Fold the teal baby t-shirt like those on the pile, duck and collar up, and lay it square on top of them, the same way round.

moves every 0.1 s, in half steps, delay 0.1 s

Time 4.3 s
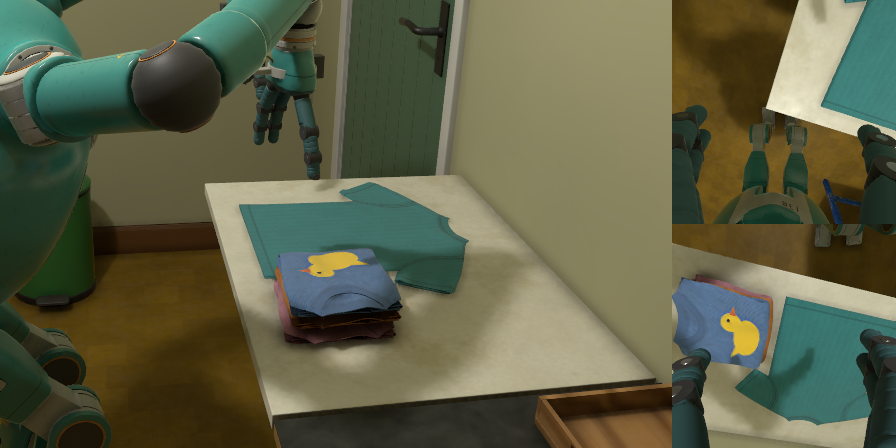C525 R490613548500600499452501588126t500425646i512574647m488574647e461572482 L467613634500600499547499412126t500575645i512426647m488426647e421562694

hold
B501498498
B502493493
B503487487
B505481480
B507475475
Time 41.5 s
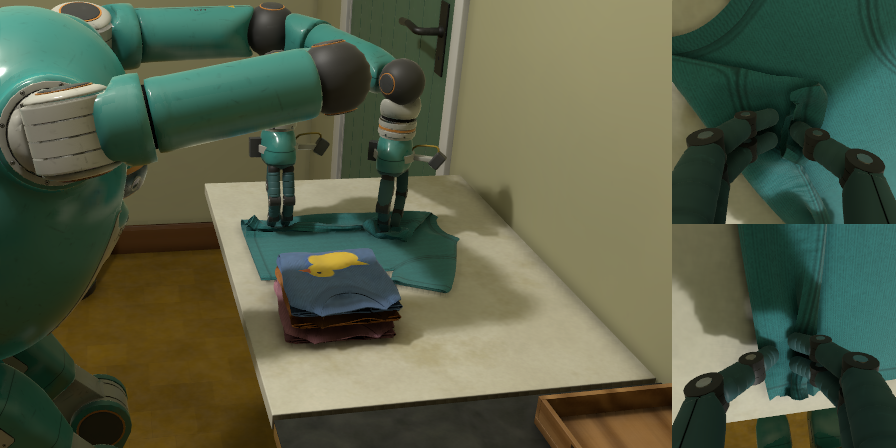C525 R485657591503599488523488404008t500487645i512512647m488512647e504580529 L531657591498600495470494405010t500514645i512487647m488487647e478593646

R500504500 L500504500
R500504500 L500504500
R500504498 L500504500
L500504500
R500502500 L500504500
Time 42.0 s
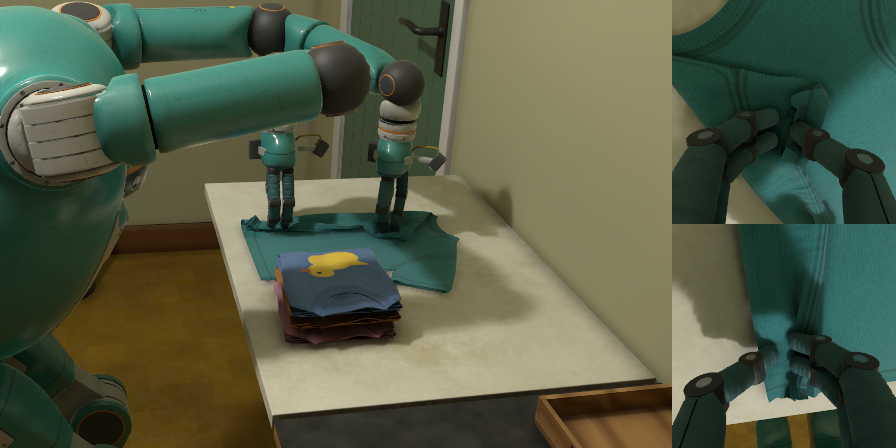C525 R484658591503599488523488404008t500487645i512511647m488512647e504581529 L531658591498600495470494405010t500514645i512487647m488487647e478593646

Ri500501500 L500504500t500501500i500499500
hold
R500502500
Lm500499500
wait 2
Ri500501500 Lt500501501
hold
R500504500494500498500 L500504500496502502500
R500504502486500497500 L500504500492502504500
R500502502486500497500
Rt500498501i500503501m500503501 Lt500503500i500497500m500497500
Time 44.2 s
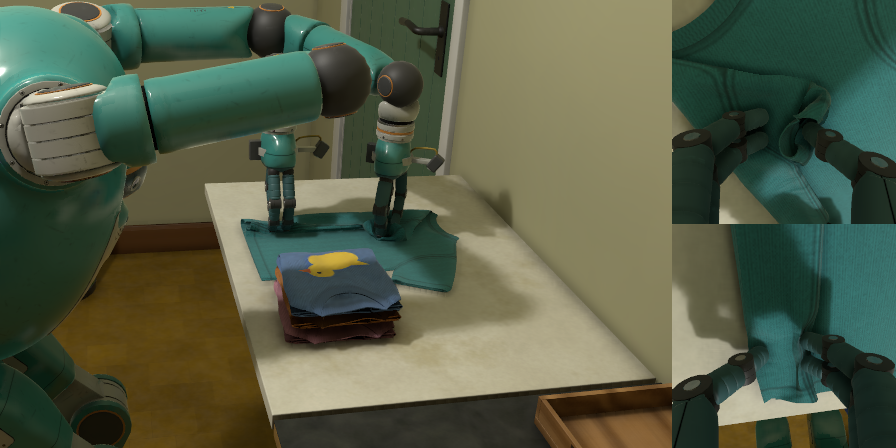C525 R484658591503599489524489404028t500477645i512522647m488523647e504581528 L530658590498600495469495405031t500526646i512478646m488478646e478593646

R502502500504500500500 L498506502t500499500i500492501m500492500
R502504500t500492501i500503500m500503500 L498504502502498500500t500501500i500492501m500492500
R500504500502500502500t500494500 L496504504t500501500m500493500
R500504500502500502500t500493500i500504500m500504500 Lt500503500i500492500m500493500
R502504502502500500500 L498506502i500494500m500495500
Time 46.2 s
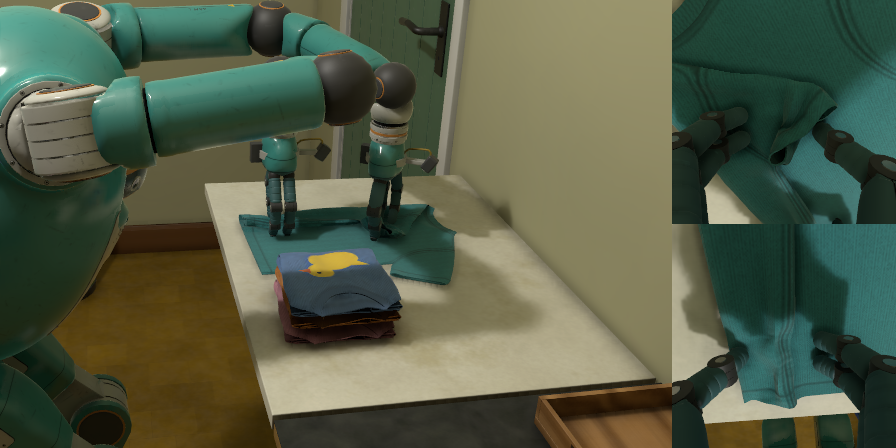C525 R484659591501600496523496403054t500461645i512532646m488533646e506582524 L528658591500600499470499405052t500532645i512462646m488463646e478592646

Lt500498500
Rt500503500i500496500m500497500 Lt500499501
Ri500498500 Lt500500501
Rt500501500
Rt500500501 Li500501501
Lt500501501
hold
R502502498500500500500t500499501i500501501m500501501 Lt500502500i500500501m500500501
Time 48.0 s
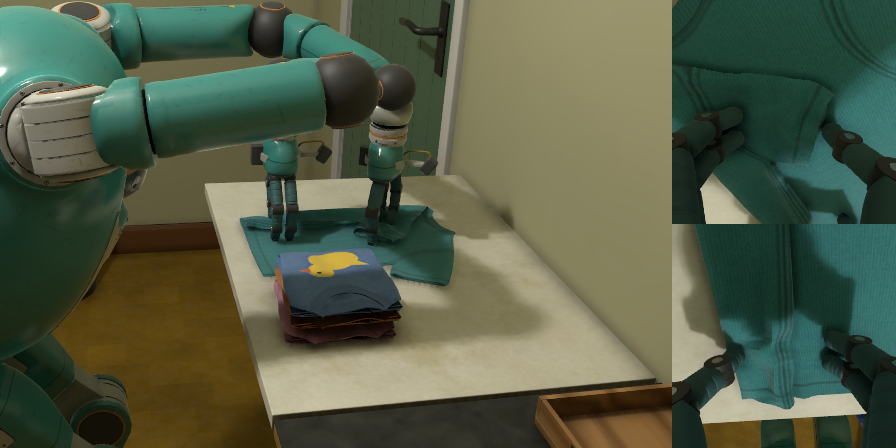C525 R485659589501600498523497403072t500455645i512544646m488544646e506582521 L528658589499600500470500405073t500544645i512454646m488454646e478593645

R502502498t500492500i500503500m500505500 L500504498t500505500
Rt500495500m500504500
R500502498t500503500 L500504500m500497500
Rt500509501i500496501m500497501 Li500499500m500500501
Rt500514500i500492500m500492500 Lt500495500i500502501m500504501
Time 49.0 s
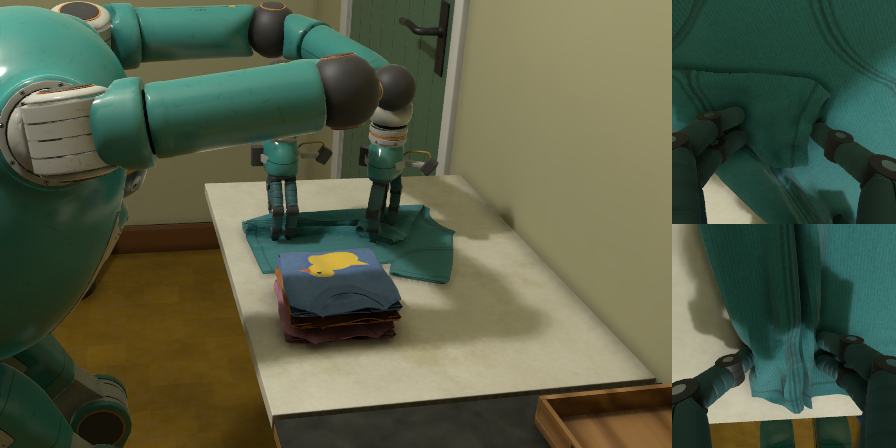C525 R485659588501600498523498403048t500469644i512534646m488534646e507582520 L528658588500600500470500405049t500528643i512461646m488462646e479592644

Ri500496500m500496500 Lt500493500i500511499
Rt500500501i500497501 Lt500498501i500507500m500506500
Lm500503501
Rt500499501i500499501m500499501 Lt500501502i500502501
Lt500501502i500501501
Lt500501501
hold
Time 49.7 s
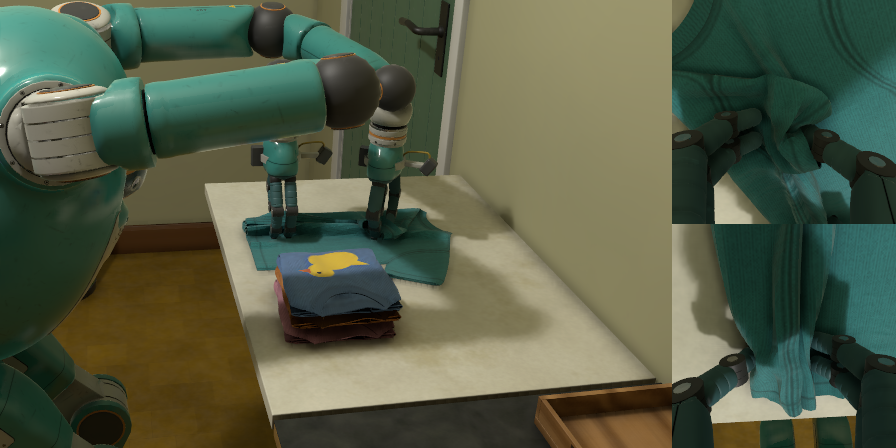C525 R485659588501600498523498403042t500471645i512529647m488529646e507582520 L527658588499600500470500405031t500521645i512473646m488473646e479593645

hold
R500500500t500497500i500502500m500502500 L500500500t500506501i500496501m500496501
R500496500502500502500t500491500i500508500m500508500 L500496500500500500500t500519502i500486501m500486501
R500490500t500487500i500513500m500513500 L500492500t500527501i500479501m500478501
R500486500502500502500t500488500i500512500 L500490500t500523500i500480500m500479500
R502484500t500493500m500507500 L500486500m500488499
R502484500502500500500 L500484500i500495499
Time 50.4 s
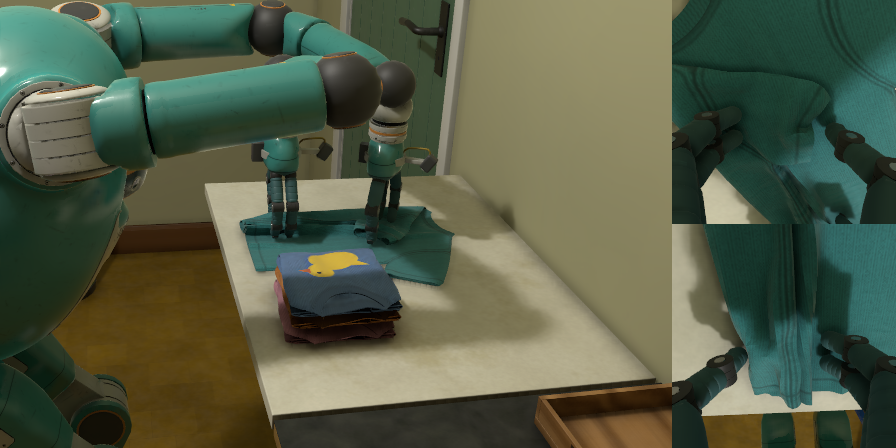C525 R485656588500600499523499403066t500458645i512541647m488541646e507582519 L527657588499600500470500405078t500548646i512453647m488452647e479592645

R500482500 L500484500500492500500
R500482500 L502482502500484500500
R502480500 L504478502500482498500
R502476500 L504476502500480498500
R502474500 L506476502500480500500
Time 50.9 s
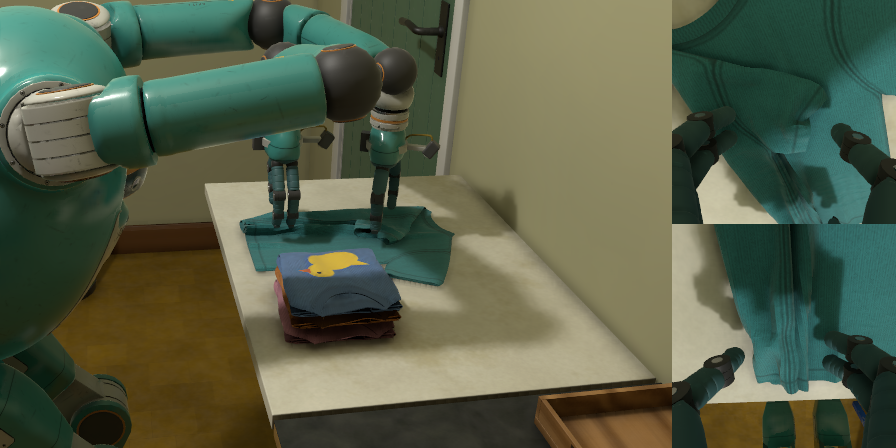C525 R485651588500600500524500403069t500456645i512543647m488542646e506579518 L528651588500600500481500402084t500551646i512450646m488450646e478589645

R504474498 L508474504500480502500
R506472498 L508472504500480500500
R506468498 L510470504500480500500
R504468500 L510468506500482500500
R506466498 L512466505500482500500
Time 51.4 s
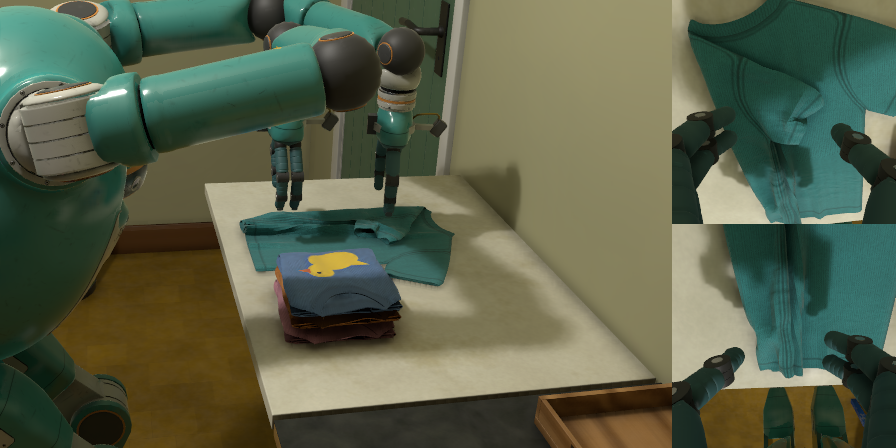C525 R487643588500600500523500403069t500456645i512543647m488542646e506575516 L530644589500600499500499400084t500551646i512450646m488450646e478585644

R506464498 L514462505500480500500
R508464498 L512462503500482500500
R504476498 L508476504500488500500
hold
hold
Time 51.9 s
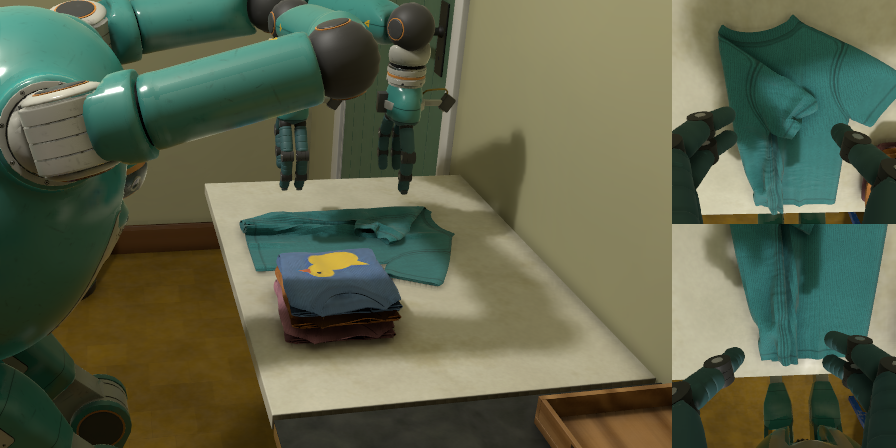C525 R488635587500600500523500403069t500456645i512543647m488542646e505571515 L533635591500600499515499401084t500551646i512450646m488450646e478581642

hold
hold
R503504480t500502500i500497500m500498500e501494482 L491500514500498500500t500498499i500502500m500502500
R506506462t500505500i500496500m500496500 L483502529500496500500t500494499i500504500m500504500
R506506456t500504500i500497500 L478502533502496500500t500496500
R506508458t500505500i500496500m500496500 L475502529502496500500t500494500i500505500m500505500
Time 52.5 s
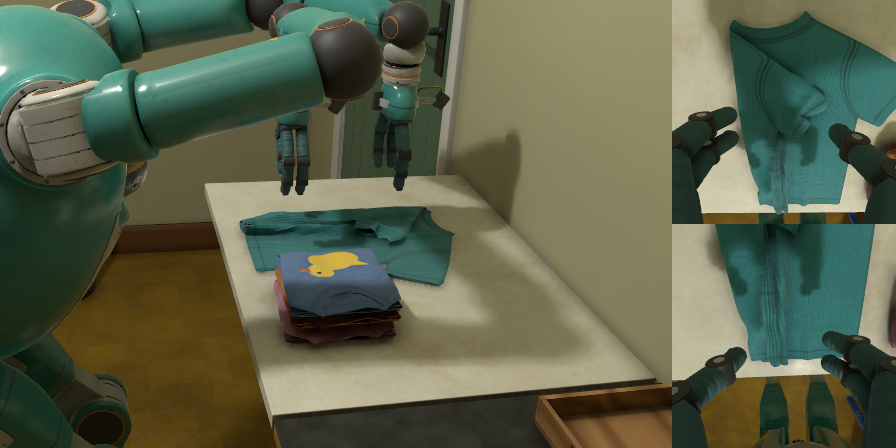C525 R489636582500600500523500403064t500459645i512540647m488540646e505570511 L531636595500600499517499401078t500547645i512452646m488452646e477581646

R506508460t500513498i500489499m500489499 L475502527500496500500t500486500i500512500m500512500
R504508462t500505500i500495500m500495500 L473504523500496500500t500499500i500505500m500505500
R502508466t500500501i500499500m500499500 L471506519500494502500t500499500i500503500m500503500
R502510468500498500500t500505500i500496500m500496500 L471506515500494502500t500496500i500503500m500503500
R503512472t500502500i500497500m500497500 L471506511500496500500t500497500i500503500m500503500
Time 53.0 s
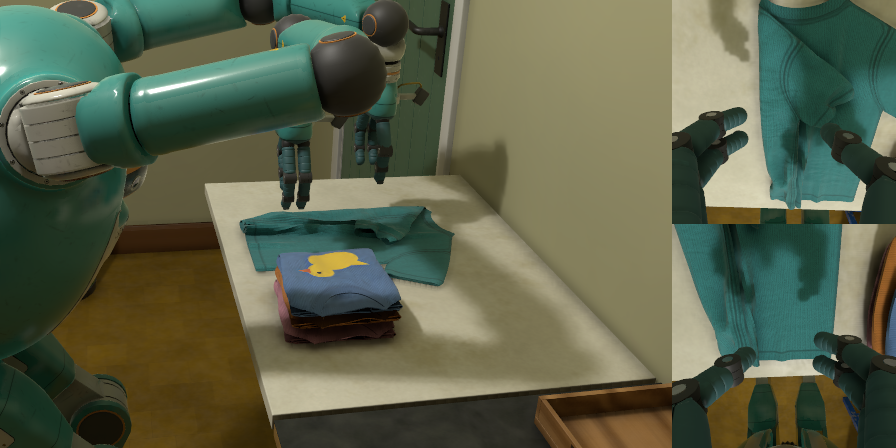C525 R490638572500600500524500403051t500466645i512534646m488534646e506571500 L524637601500600500521500402064t500541645i512460646m488460646e472581655

R501512476t500505499i500496500m500496500 L470504505500496500500t500494500i500506500m500506500
R499510480t500513497i500489498m500489498 L466506500t500498500i500503500m500503500
R499510484t500504500i500495500m500496500 L464508496t500493499i500504500m500504500
R499512488i500499500m500499500 L458510494t500484496i500511498m500511498
R497514488t500504500i500496500m500496500 L452510492t500495500i500505500m500505500e487492517
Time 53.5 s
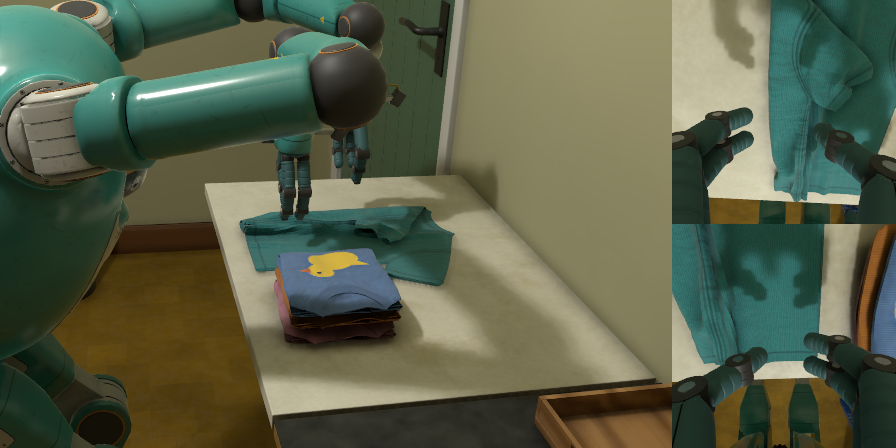C525 R490641566500600500524500403032t500476644i512525646m488525646e506573493 L514638602500600500523500403050t500533645i512466646m488466646e469581661

R496516490t500500501i500498501m500498501 L445512489t500499501i500504500m500504500
R498516492498500500500t500503500i500497500m500497500 L443512489t500499501i500502500m500502500
R498516492t500511497i500491498m500491498 L443516489t500498501i500502501m500502501
R496516492498500500500t500500501i500499500m500499500 L443516489t500496501i500504501m500504501
R496518494t500505499i500495499m500496499 L447514488t500497501i500504501m500504501
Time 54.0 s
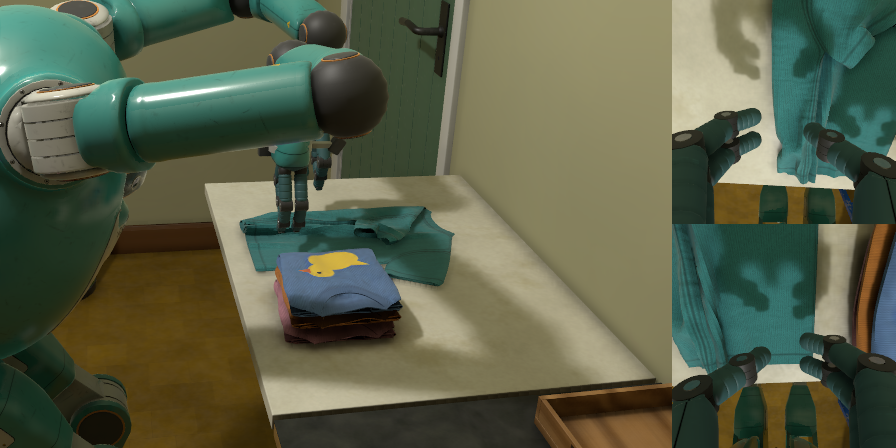C525 R489646563500600499524499403020t500482643i512520645m488519645e507575492 L499642599500600500523500403036t500526645i512473646m488473646e465580666

R496518496t500497502i500500501m500500501e500500502 L451514488502500500500t500495500i500505500m500505500
R498516496498500498500t500502500i500499500e500500506 L457516490i500506500m500506500
R500514498t500498501i500500501m500500501e502506504 L464518492t500496499i500503499m500503499
R500516498t500503499i500498500m500499500e502508502 L470518491t500488496i500510497m500509497
R500514500t500498501i500500501m500500501 L475516489t500495500i500505500m500505500
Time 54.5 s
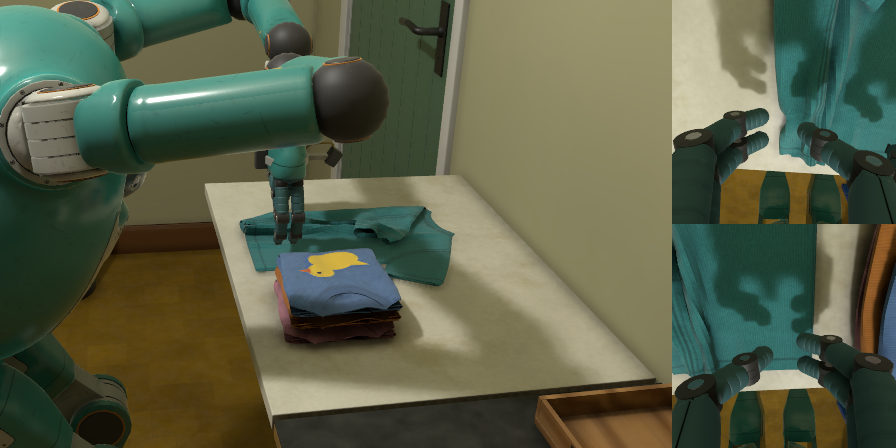C525 R488650562501600498524498403020t500482645i512519646m488519646e507577493 L487646597500600501524501403023t500520645i512479646m488479646e464582668

R500514500 L477518489
R500514500 L479520489t500499502i500502501m500502501
R500514500 L481520489i500504501m500504501
R500512500 L484520491t500497500i500505500m500505500
R500512500 L490520492t500499500i500502500m500502500
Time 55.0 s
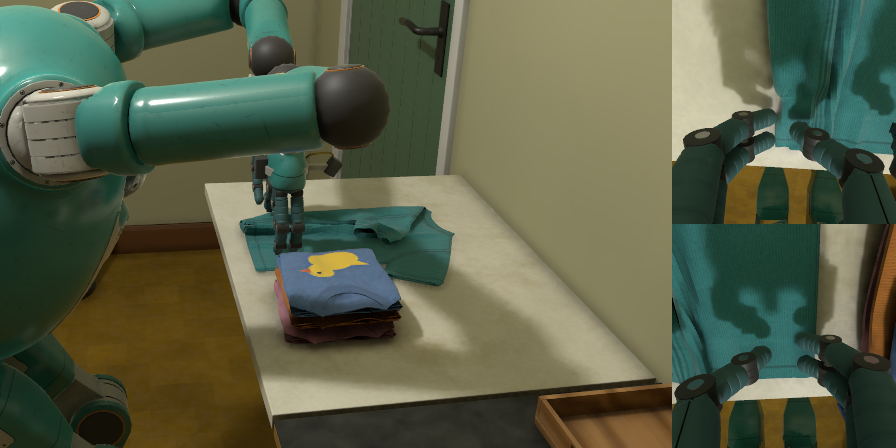C525 R488654562501600498524498403022t500480646i512519647m488519647e507579493 L481652594500600501524501403010t500513645i512486647m488486647e465584667

R500512500 L494518494t500493498i500505498m500505498
R500512500 L498514498t500499500i500501500m500501500
R500510500 L500512500t500496499i500504499m500504499
R500510500 L500512500t500502501i500500501m500500501
R500510500 L500512500t500502501
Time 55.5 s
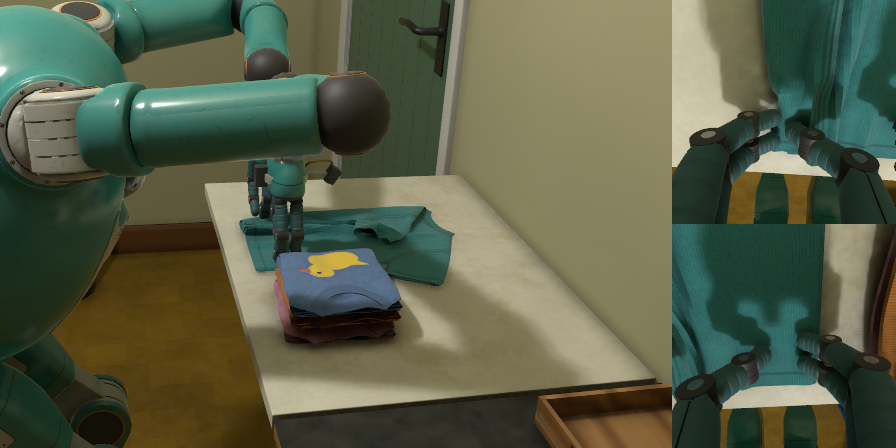C525 R488657562501600498524498403022t500480646i512519647m488519647e508581493 L480656593500600501524501403002t500509645i512490646m488490646e466587666

hold
L500502500
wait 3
R500502500 L500502500
R500504500 L500504500
R500506500 L500506500
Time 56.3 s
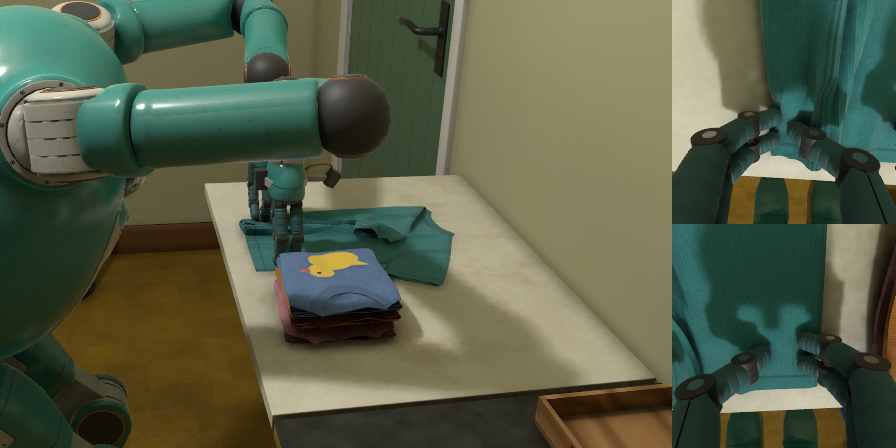C525 R488658562501600498524498403022t500480646i512519647m488519647e508581494 L480657593500600501523501403005t500511646i512490647m488489647e467588666

hold
R500504500 L500504500
L500504500
L500504500t500501500
Rt500499500m500500499 L500504500
hold
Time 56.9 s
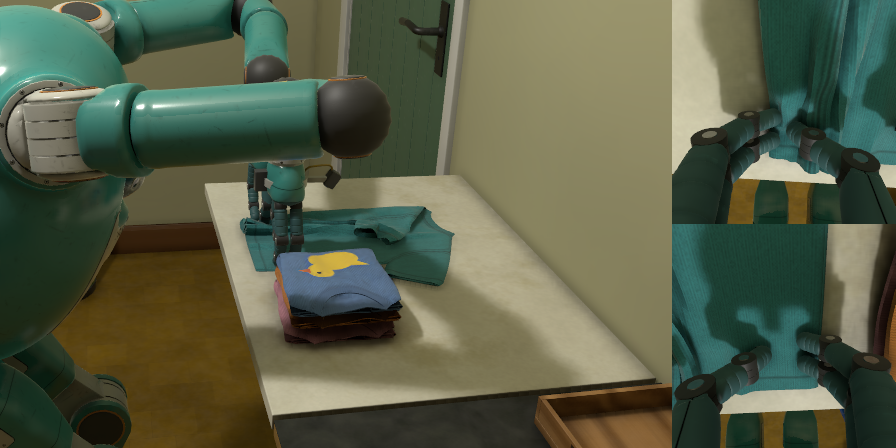C525 R488659562501600498524498403022t500480645i512519647m488519646e508582494 L480658593500600500524500403004t500511645i512490647m488489647e467589666

hold
Lt500502501
hold
Rm500500501 L498504502
L498504506
Rt500499501 L498504508t500502501
Ri500500499 L496504510t500502501
L496504510
L498504510
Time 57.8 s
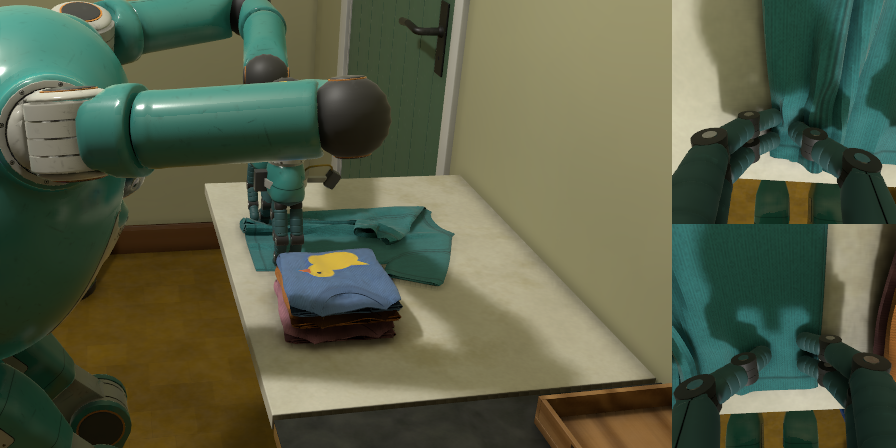C525 R488659562501600498524498403022t500480645i512519647m488519647e508582494 L479658594500600500523500403006t500512646i512490647m488489647e466589667

L498504510
Rt500498501i500500501 L496506510t500500501
L496504510t500499500
L496504510
R500502500t500498500 L498506510
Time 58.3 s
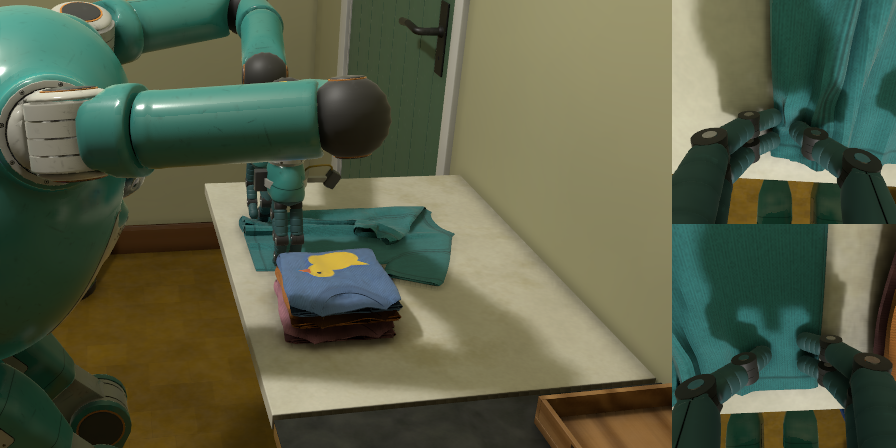C525 R488658562501600498524498403022t500480646i512519647m488519647e508582494 L479658596500600500523500403007t500513646i512490647m488489647e464589669

L498504510t500499500
R500504500m500500499 L496504510t500499500
L496504510
L498504510t500499500
L498506510
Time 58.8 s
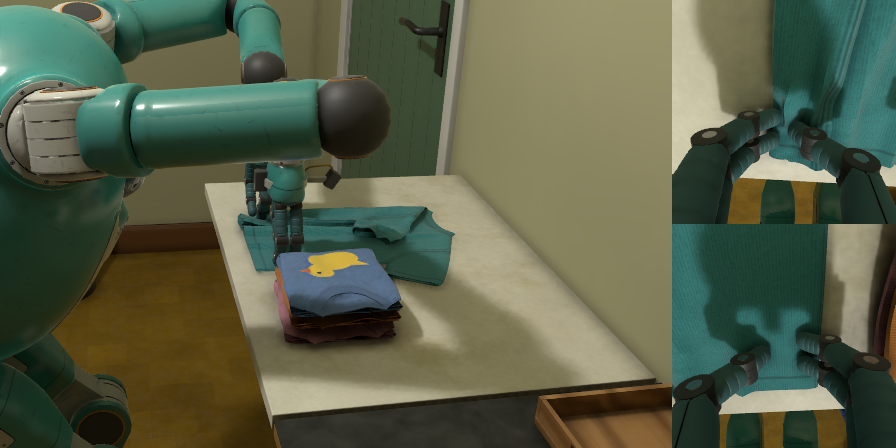C525 R488659562501600498524498403022t500480645i512519647m488519646e508582494 L478658598500600500523500403005t500512646i512490647m488489647e462588671

Ri500501500m500500501 L498504508
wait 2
Rt500498501
hold
R500500500
R500492500 L500496502
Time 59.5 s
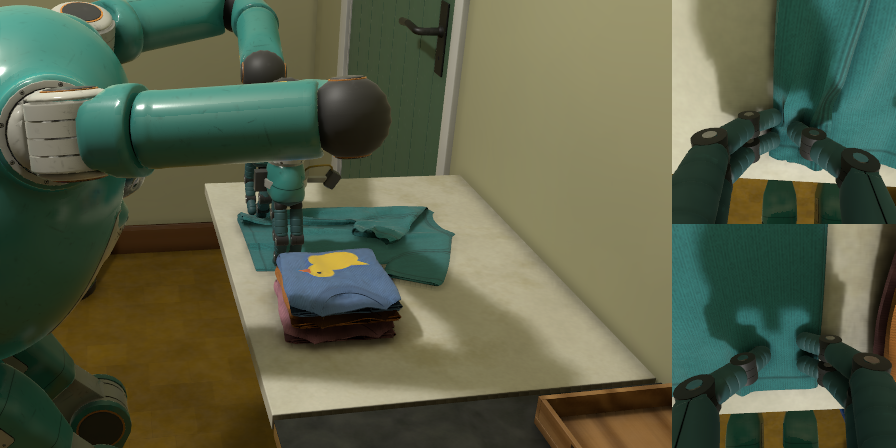C525 R488658562501600498524498403022t500480645i512519647m488519647e508582494 L478658599500600500523500403005t500511646i512490647m488489647e461588672

R502484500t500499501 L500488500t500501500i500499500m500499500
R502478500502502502500t500501500 L500484500
R502478500 L500482498t500502500
R504478502 L500482498i500499500
R508476502500502500500 L500482498t500502500i500498500m500498500
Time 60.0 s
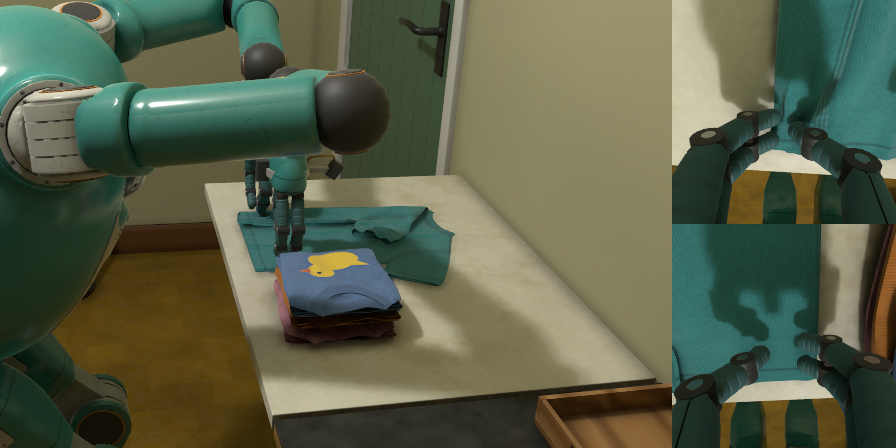C525 R489654562500600499523499403023t500479646i512519647m488519647e507580492 L478655599500600501523500403007t500513646i512489647m488489647e461587672

R516474501502508500500 L500482496
R528472503502512500500 L502480490t500504500i500496500m500496500
R544470504500514500500 L503478484t500503500
R556470505500514500500 L503478478t500504500i500495500m500495500
R564472505500512500500 L503480474
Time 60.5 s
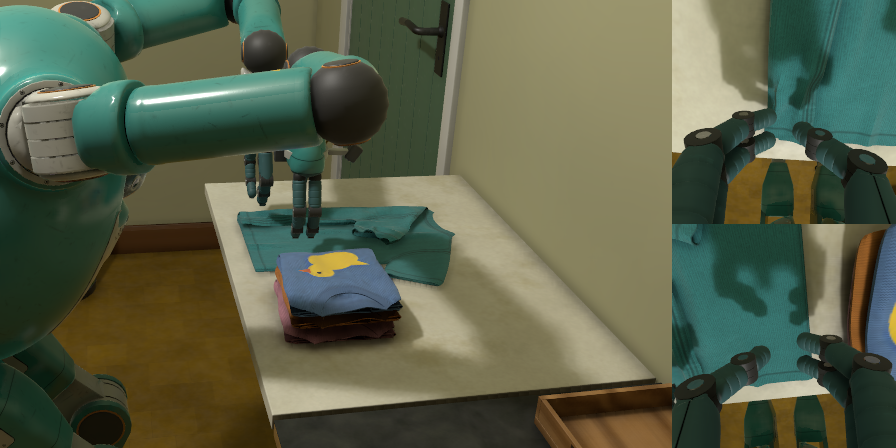C525 R497646563500600500514500401023t500479646i512519647m488519647e507577490 L478649597500600501523501403015t500517646i512485647m488485647e462584670

R568474503500512500500e496486502 L503484472t500503500i500497500m500497500
R564480501500514500500 L505488470e519488475
R560488499500514500500 L504492468
R558496495500514498500 L506496464
R556504489500514500500 L506502460
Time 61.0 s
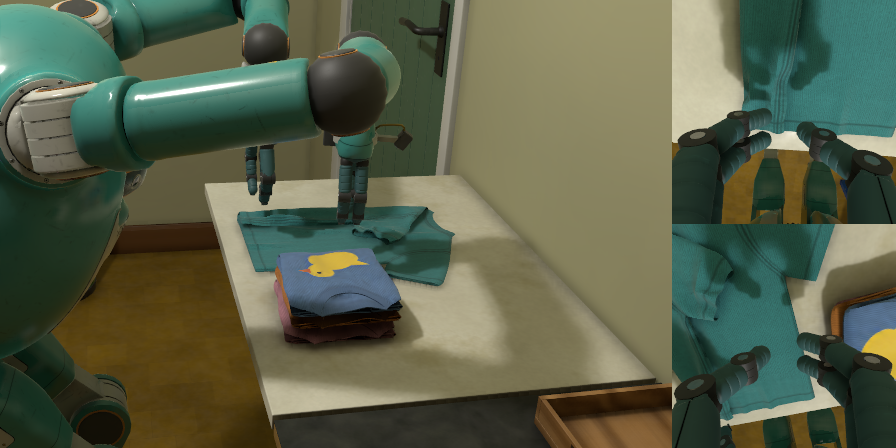C525 R514641563499600500502500400023t500479646i512519647m488519647e506574489 L479645588500600501524501403022t500520646i512481647m488481647e468581663

R557500485500514500500 L510500451
R557500483500514498500 L511500445
R557500481500516498500 L511500441
R555500479500516500500 L511500441
R549500478500514500500 L511500443500500500500
